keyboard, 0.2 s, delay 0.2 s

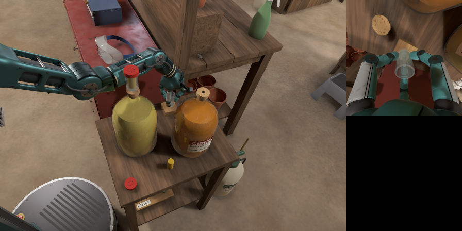R 50 764 676, 2 100 -4, -95 1 -30, 30, tips 0 -22 152, 20 11 151, -21 12 152. Base. Camera 1559, 6 79 61, 100 -8 0

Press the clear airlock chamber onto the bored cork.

> r6 x15
